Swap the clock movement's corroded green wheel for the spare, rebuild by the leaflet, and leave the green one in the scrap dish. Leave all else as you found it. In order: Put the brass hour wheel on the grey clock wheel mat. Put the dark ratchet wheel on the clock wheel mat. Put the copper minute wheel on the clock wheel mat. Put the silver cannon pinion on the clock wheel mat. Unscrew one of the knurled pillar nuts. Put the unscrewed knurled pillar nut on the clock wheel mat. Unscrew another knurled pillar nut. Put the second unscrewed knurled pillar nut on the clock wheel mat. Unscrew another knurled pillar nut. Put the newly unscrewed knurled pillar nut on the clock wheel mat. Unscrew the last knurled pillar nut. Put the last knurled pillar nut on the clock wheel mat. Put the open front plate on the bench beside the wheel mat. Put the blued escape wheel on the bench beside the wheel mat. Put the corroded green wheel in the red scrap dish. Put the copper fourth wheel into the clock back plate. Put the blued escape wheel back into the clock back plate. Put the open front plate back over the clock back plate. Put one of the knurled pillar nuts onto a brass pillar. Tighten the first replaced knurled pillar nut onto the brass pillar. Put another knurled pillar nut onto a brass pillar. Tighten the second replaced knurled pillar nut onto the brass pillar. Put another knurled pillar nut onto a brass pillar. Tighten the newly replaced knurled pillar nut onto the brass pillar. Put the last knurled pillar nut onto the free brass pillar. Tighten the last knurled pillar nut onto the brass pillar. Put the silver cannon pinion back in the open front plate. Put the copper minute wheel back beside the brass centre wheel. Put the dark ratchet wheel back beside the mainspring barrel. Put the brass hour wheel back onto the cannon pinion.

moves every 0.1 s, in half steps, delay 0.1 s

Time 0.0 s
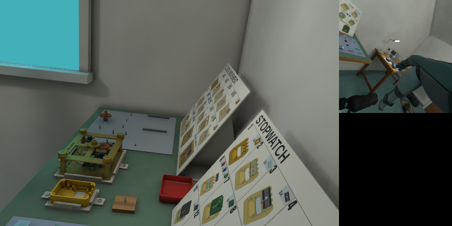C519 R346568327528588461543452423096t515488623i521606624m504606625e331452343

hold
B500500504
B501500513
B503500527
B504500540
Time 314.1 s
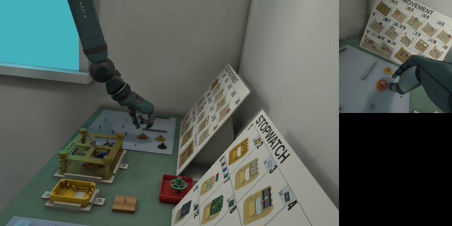C519 R487594476506594533598500481007t515531624i515563626m506543574e420465453

hold
R500500500
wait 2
R501506512500498500500
R503514525500496500500
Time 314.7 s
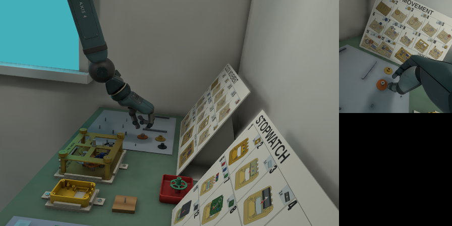C519 R487594476506594533598500481007t515531624i515563626m506543574e420465453

R504524526500496500500
R504532522500496500500
R502530513
R501524504
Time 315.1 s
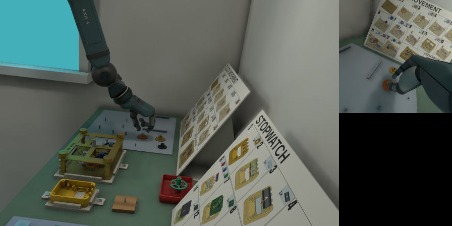C519 R487598481505594533599500484007t515531624i515563626m506543574e420470456

R497514500
R500504500
hold
Rt500505500i500494500
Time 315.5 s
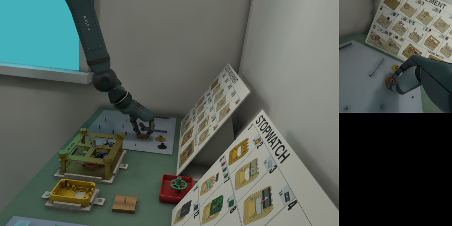C519 R487602482505594533599500484007t515531624i515563626m506543574e421473457

hold
Rt500505500i501494500
Rt500505500i501493500
Rt500501499i500497499
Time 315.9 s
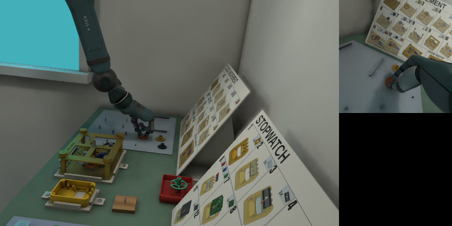C519 R487602482505594533599500484001t515535625i516558626m506544574e421473457

Rt501505498i501493497m500500499
Rt501508497i502492496m500500497
Ri501493497
Rt501509498i501493498m500500497
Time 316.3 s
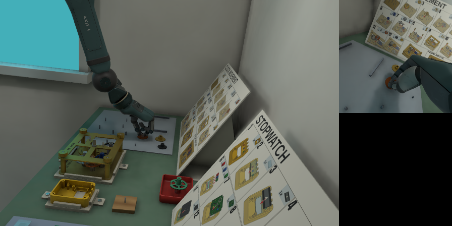C519 R487602482505594533599500484000t515535624i516556625m506544572e421473457

Rm500500497
R500498500m500500497
R500488500
R500478500i501491497m500500497
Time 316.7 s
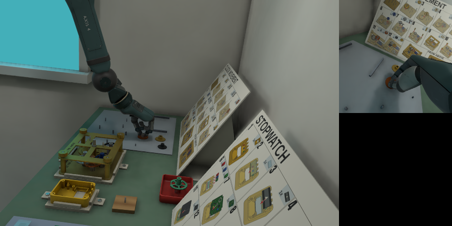C519 R487602482505594533599500484000t515536624i516557626m506544569e421473457

R500482500
hold
Rm500500497
hold
hold
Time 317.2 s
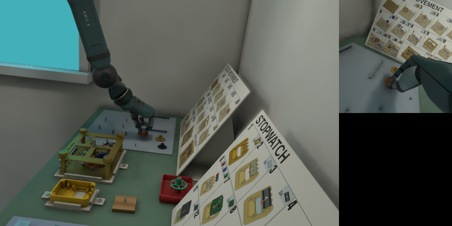C519 R487599482505594533599500484000t515536624i516557626m506544566e420470456

R500494500m500501498
R499484498
R498462497
R496442491500502500500
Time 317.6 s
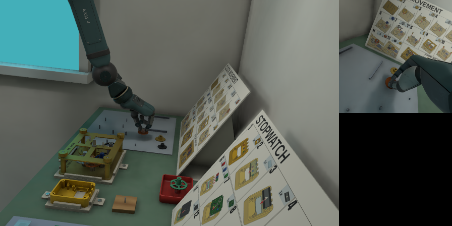C519 R487596482505594533599500484000t515536624i516557626m506545563e420469456

R482436468500506500500
R469438443500508500500
R461452425500512500500
R455470414500516500500
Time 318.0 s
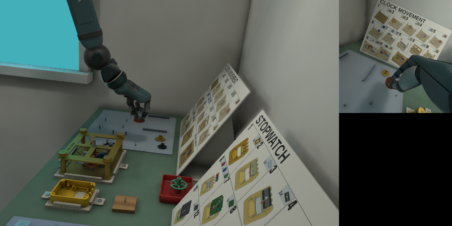C519 R483583473507594533598499479000t515536624i516557626m506545563e416455452

R452486409500516500500
R452496406498518501500
R452500406500518503500
R452500406500520503500
